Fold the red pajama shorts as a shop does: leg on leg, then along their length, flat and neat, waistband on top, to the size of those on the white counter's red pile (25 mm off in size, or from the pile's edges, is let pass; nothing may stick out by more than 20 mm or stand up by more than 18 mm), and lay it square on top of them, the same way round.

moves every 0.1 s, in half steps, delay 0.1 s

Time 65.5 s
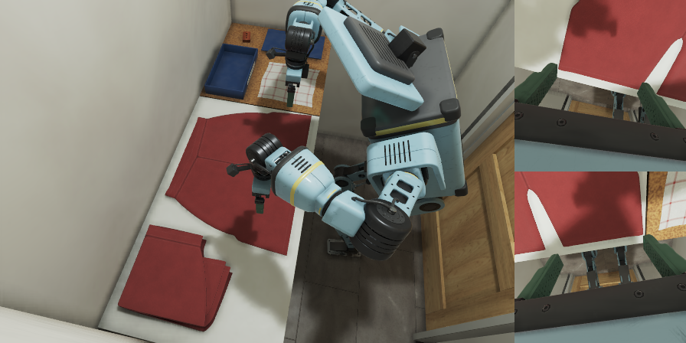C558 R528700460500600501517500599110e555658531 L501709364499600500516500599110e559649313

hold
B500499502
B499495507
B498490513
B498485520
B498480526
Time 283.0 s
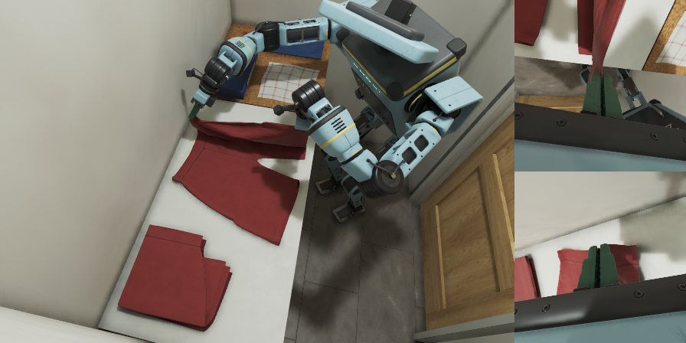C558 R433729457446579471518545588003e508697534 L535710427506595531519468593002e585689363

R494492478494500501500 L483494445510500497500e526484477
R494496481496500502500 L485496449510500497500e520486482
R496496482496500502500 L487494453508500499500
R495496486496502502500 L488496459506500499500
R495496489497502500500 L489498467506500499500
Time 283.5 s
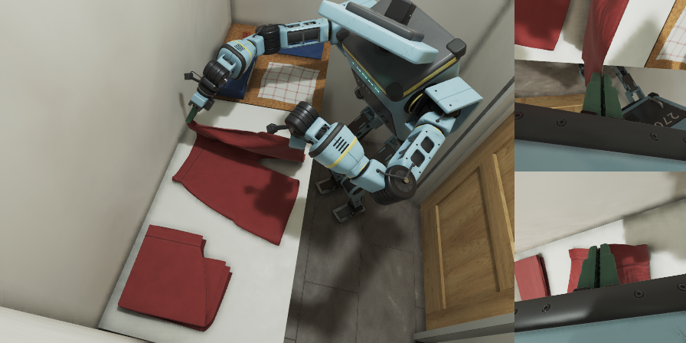C558 R432728451445577467518549585003e509696529 L530708412508591540519460590002e590687358

R497498493497500500500 L495500484
L499500494
hold
hold
hold
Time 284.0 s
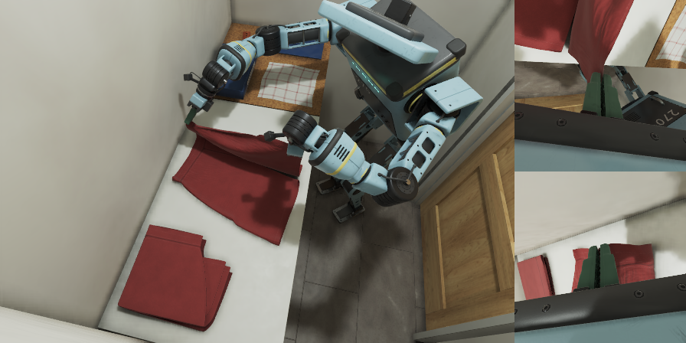C558 R431727450445576467518550585003e509696529 L529708409509591541519458589002e590687358

hold
L500500503
R500500503 B501501500
R501500506 L502500504 B501502500
R501500506 L502500504 B502502500
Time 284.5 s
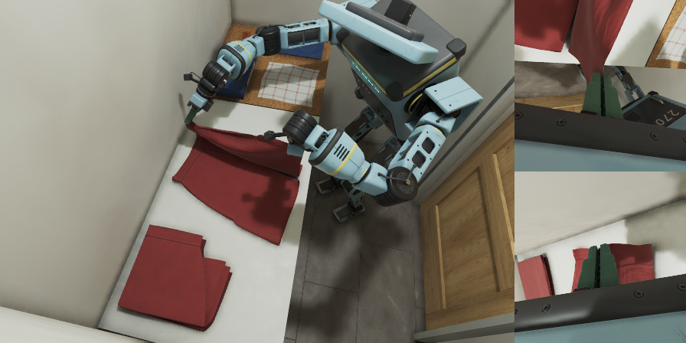C558 R431727451445576467518550585003e508696529 L529708409509591541519458589002e590687358

R504498505 L503500507 B502503500
R503500507 L501500508 B502503500
R501500508 L501500508 B503504500
R502498511 L502500511 B503504500
R502500511 L502500511 B504505500
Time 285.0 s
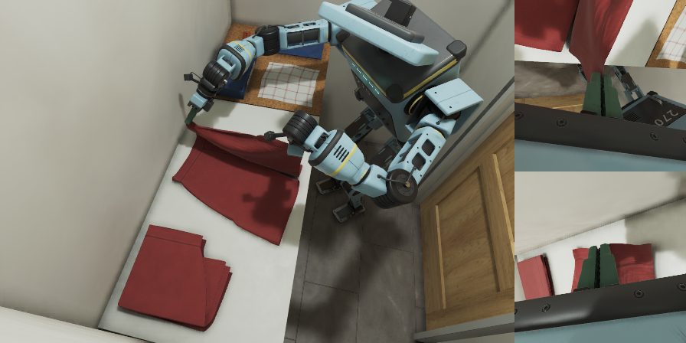C558 R431727450445576467518550585003e508697530 L529708409509591541519458589002e589688356

R502500514 L504500515 B504505500
R502500514 L504498515 B505506500
R504500515 L504500515 B505506500
R505500516 L504500515 B505507500
R503500520 L504500518 B505508500
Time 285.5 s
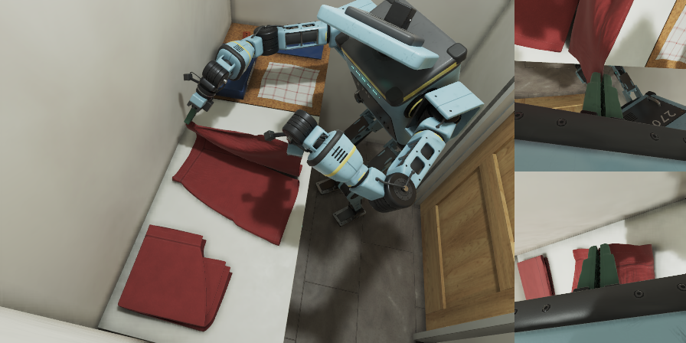C558 R431727450445576467518550585003e506697530 L529709409509591541519458589002e587688352

R505500521 L505498521 B506508500
R505500521 L505500521 B507508500
R504500522 L505500521 B507509500
R504500522 L505500524 B507509500
R506500522 L506500522 B507510500
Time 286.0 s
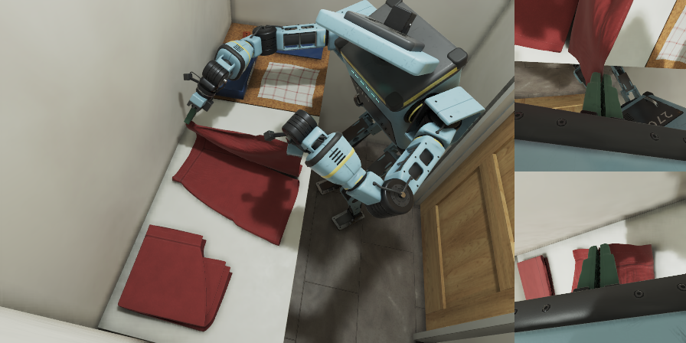C558 R431727451445576467518550585003e505698531 L529708409509591541519458589002e584688348

R507500525 L507500525 B507510500
R506500526 L507500525 B508510500
R506498526 L506500526 B508511500
R506500526 L504500528 B509511500
R506500529 L507500527 B509512500
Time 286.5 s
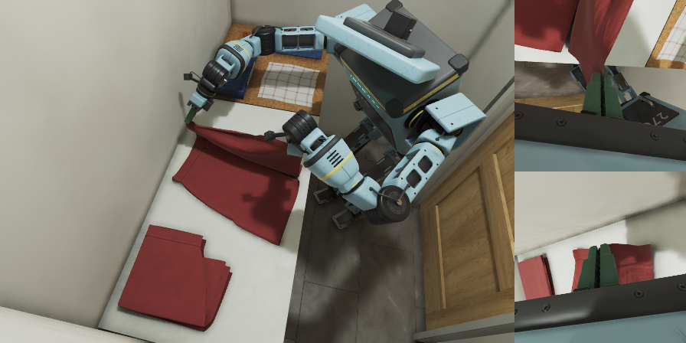C558 R431727451445576467518550585003e504699532 L529709409509591541519458589002e580688343

R506500529 L507498527 B509512500
R506500529 L509498529e491492509 B509512500
R508500530 L508500530e491492509 B509512501
R507500532 L507500532 B509513501
R507502532 L508500530 B510513500
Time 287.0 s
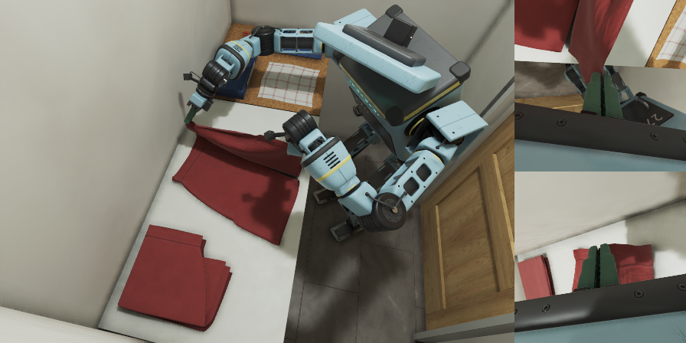C558 R431727451445576467518550585003e504699532 L529709409509591541519458589002e576687337

R508498530 L508500530 B510513500
R507500532 L507500532 B510513500
R507500532 L508500533 B510513500
R508500533 L508500533 B510513500
R508500533 L508500533 B510513500
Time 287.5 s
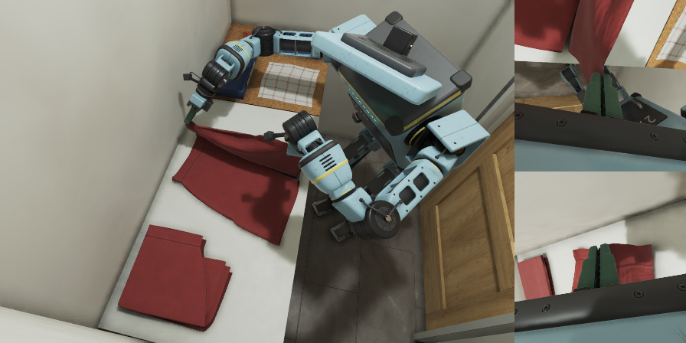C558 R431727450445576466518550585003e504699531 L529709409509591541519458589002e571687332

R507500535 L508498533 B510514500
R507500535 L508498533 B511514500
R507500532 L507500532 B511514500
R507500532 L507500532 B510514500
R507500535 L508500533 B510513500
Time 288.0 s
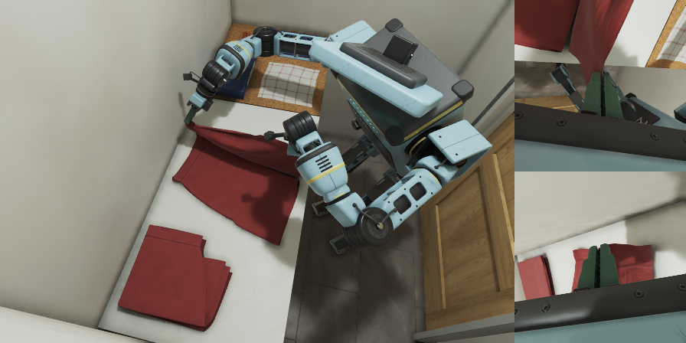C558 R431727450445576467518550585003e506699530 L529708409509591541519458589002e565686327

R510498534 L510500534 B511513500
R508500533 L507500535 B510514500
R505500534 L507500532 B510514500
R508498533 L509498531 B510513500
R508500533 L508498533e489490519 B510513500
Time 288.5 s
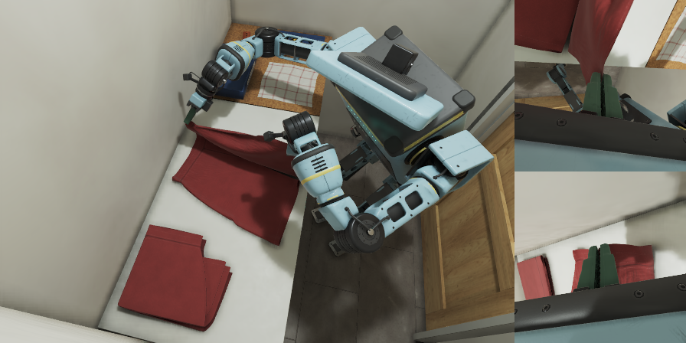C558 R431727451445576467518550585003e508698529 L529708409509591541519458589002e559685323

R505502534 L507500535e489490519 B510513500
R507500532 L508500530 B510513500
R508500530 L508502530 B510513500
R508498530 L508500530 B510513500
R508500530 L508500530 B509513500
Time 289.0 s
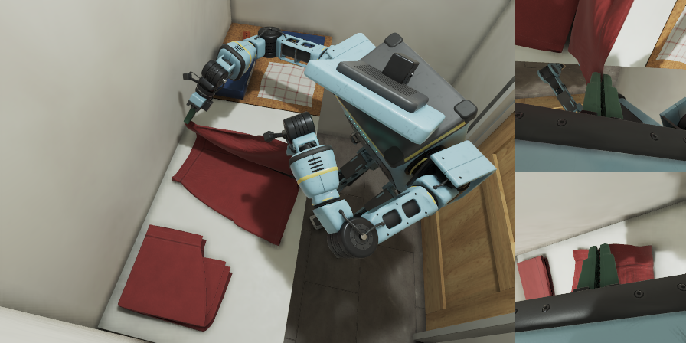C558 R431727451445576466518550585003e511697527 L529709409509591541519458589002e553684320

R506500529 L506498529 B509512500
R506500529 L506498529 B509512500
R506500529 L507500527 B509511500
R506500529 L507500527 B508511500
R506500526 L506500526 B508511500
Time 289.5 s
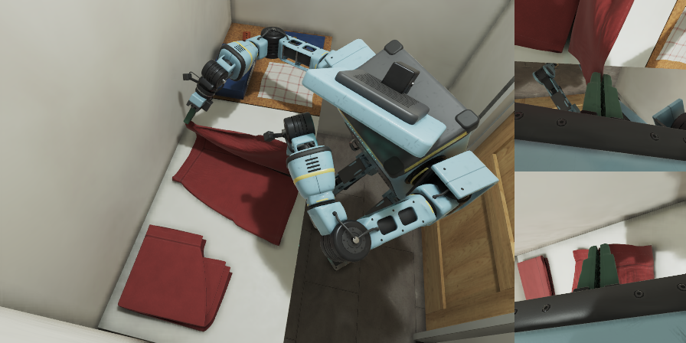C558 R431727451445576467518550585003e514696525 L529708409509591541519458589002e549683317

R506500526 L507500525 B508511500
R505498524 L505500524 B508510501
R505500524 L504500525 B508509501
R505500524 L505500524 B507509500
R505500524 L505500521 B506509499
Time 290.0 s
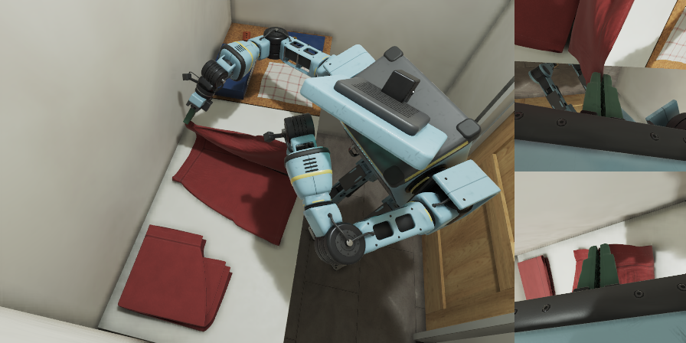C558 R430727450445576466518550585003e516694522 L528709409509591541519458589002e545682316

R506498519 L506498519 B506509500
R504500518 L506498519 B506508500
R503500517 L504500518 B506507500
R503500517 L504500518 B506507500
R504500518 L504500515 B505507500
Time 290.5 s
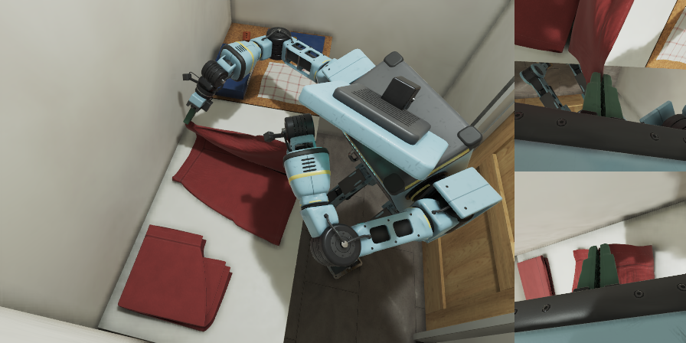C558 R430727450445576466518550585003e518693520 L529708409509591541519458589002e542681315

R504500515 L503500512 B504506500
R503498512 L502500514 B504505500
R502500514 L502500514 B504505500
R502502511 L502500511 B503504500
R501500508 L503498510 B503504500
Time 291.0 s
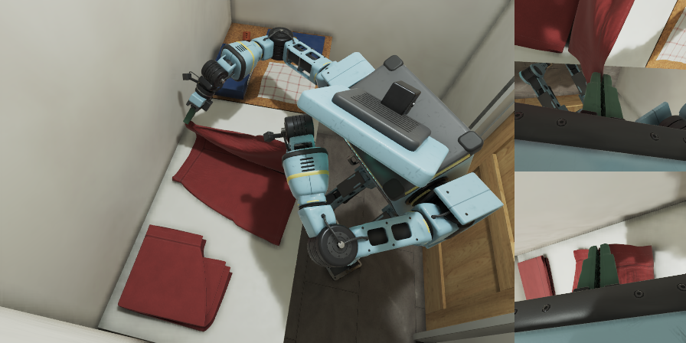C558 R430727451445576467518550585003e520692518 L528709409509591541519458589002e541681314

R503498507 L504498508 B502503500
R501500506 L501500506 B502503500
R501500506 L501500506
B501501500
R499500504 L500500503
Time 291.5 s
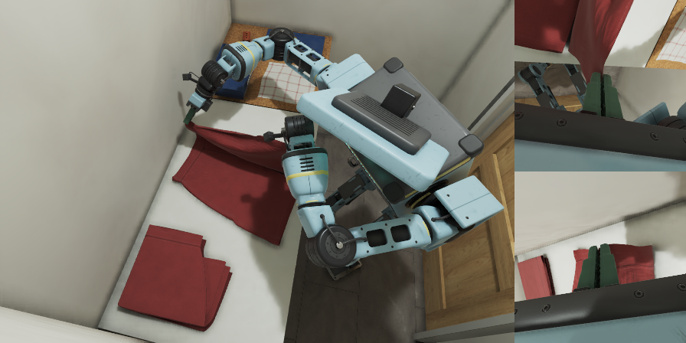C558 R431727450445576466518550585003e520692517 L529708409509591541519458589002e540680314

R500500503 L502500501500502500500 B501501500
L500500500
Le501492498
hold
hold
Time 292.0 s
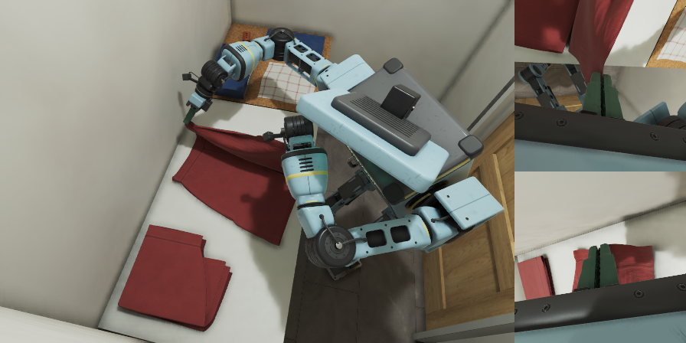C558 R430727450445577467518550585003e520692517 L528709409509591541519458589002e540679314

hold
hold
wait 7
L500500497
R499502492504500498500 L498504489
R497502483510500497500 L495510479503502500500
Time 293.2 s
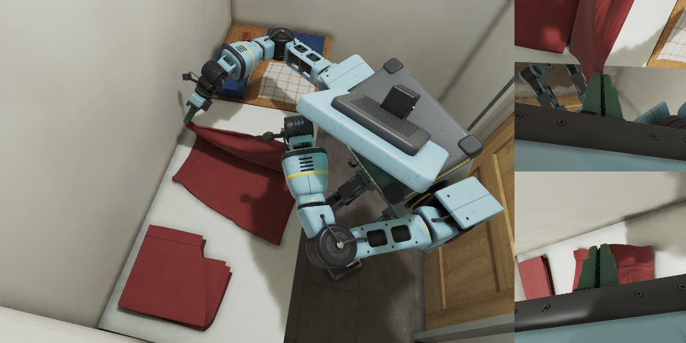C558 R430727450445577467518549585003e519692516 L528709408509591541519458589002e540680313

R495504476513502499500 L492512470
R494506474514502498500 L491514464504500498500
R494506471515500496500 L491516461504502498500
R492506470518500496500 L491518459504502498500
R492508467520500497500 L490520456504502498500
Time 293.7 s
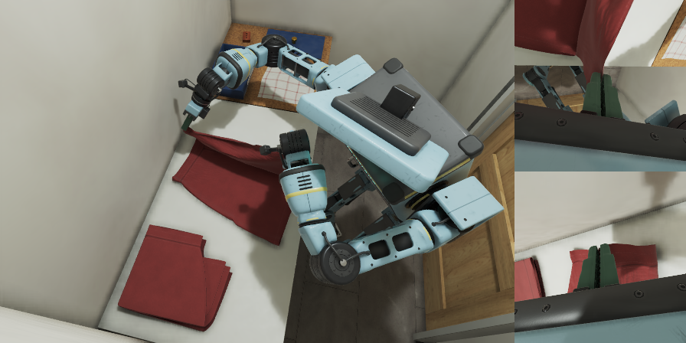C558 R429729442448582479520536591003e511695508 L526713398511589544520454587002e543686303

R493510465521502495500 L488522455506502499500
R493512465521502495500 L488524452506502499500
R493514463521500495500 L488526452504502498500
R493514463524500495500 L488528452504502498500
R491516464524502495500 L488530452506502499500
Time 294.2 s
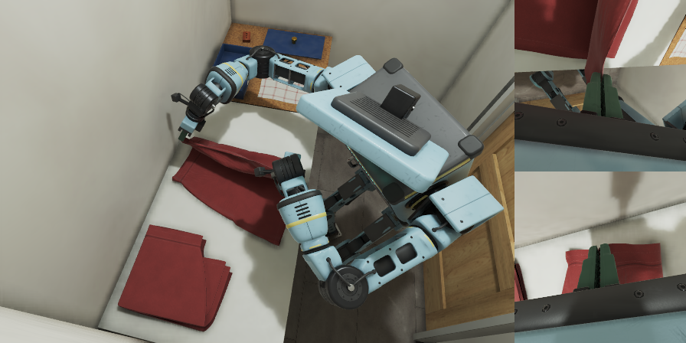C558 R427732433451587497522516596003e500697495 L523720385513587548521450584002e549694292

R491516464524502495500 L488532452506502499500
R491516464526502494500 L488532455506504499500e525524469
R491516464525500496500 L487532456506504499500e524520470
R493520465524500495500 L487534456504502498500
R493522468524502495500 L489536457504502498500
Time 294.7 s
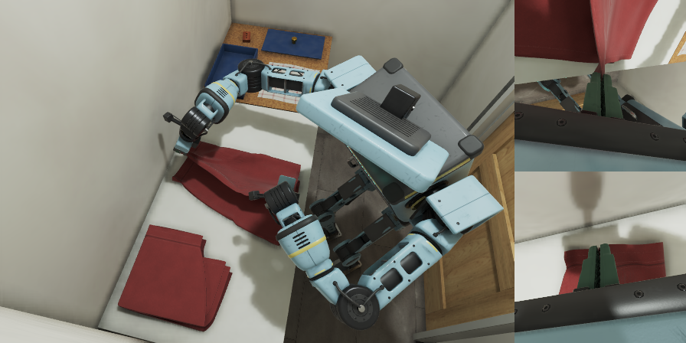C558 R424737423456588517523492597003e491698477 L519729372515584552523446581002e556702283

R492520467524502495500 L488536459504502498500
R493522468524502495500 L489536460504502498500
R493522473522502494500 L490536463504502501500
R494522474521500495500 L490536466504502501500
R494522474521500495500 L491536469504502498500
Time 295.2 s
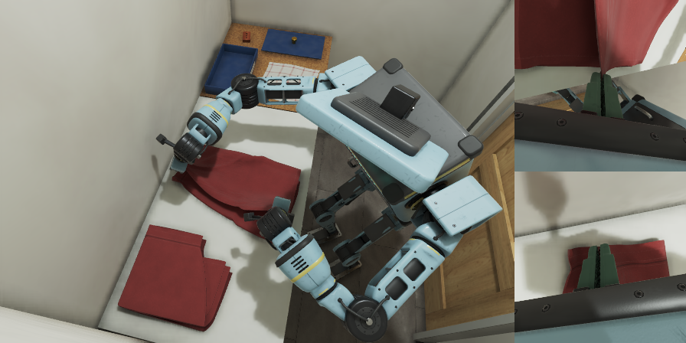C558 R422743414461584537524470593003e487699458 L516739361517581556524442578002e562709278

R495522476518502496500 L491534471504502498500
R494522478518502496500 L492532474503502500500
R494522481518500496500 L494530478503502500500
R497520483515500496500 L494528478
R498516486512500497500 L494524481503500500500
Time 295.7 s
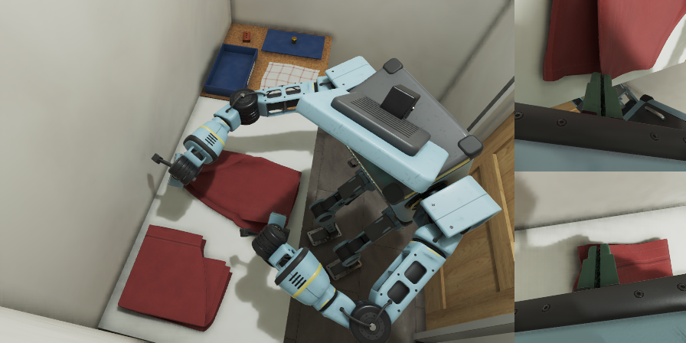C558 R421749409465579551523454586003e487700441 L514748354519580558525439576002e565714277

R497514488510500497500 L495520486503500500500
R497508493506500499500 L497510493
hold
R500500500 L500500500
hold
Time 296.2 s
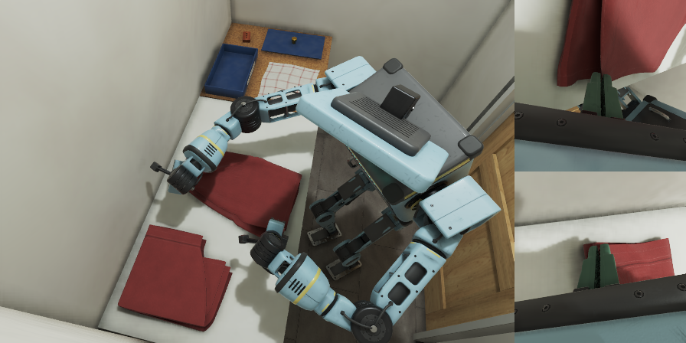C558 R420751407466577555523450584003e488701436 L514751352519579558525439575002e566715276

hold
R500502497 L498502496
R501502496 L497504493500502500500
R500504493503502500500 L494506491
R499504492 L493508490
R500504490503502500500 L494510488
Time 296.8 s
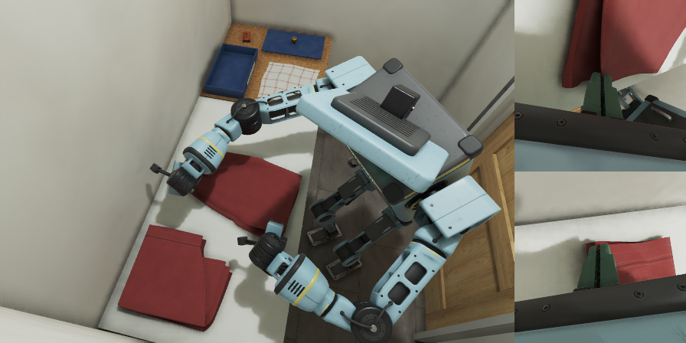C558 R420752406467576556523449583003e489701433 L513752351520579558525439575002e566715277

R499504492 L493510485500502500500
R500504490503500500500 L493508485
R500504490 L494508488e498494499
R499502492 L494508491
R499502494 L496506492
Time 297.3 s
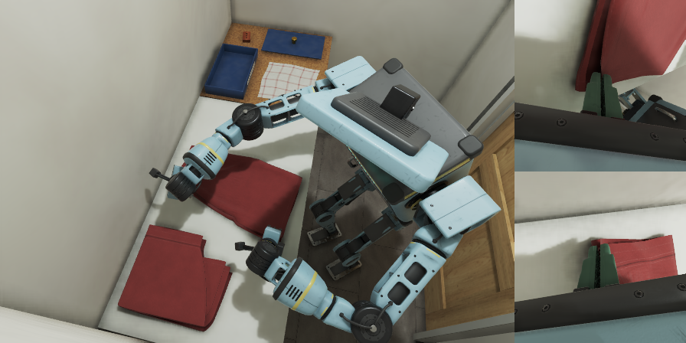C558 R420753403468575557523448582003e490702428 L511755347520579558526439574002e566715276

R500502497501502498500
L498500499
hold
hold
hold
R500498503500500500510 L502498501500500500510
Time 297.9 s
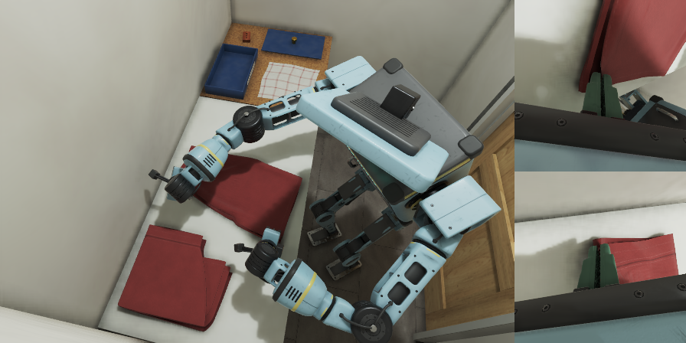C558 R420753403469575558524447581003e491702426 L511755347520579558526439575002e566715276

R501496506500500500516 L502496504500500500517
R503494507 L501494506
R503496507500500500505 L503494507500500500508
R503496507 L503496507
R501498506 L502496504
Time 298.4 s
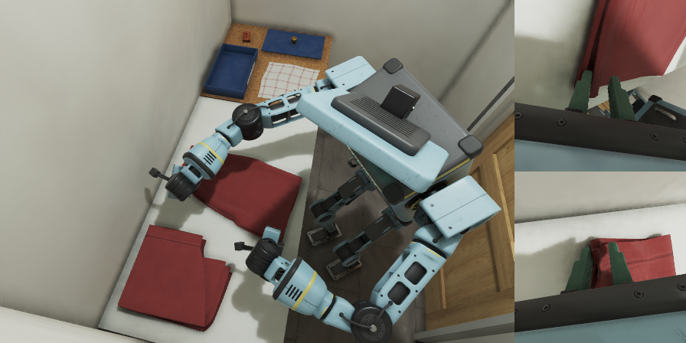C558 R421752404468575558524447582024e490701429 L511754348520579558526439575024e566715276

R500498503 L500498503
R500500500 L500500500
R499500492 L499500492
R499500484 L497500483
R498498479 L495500479
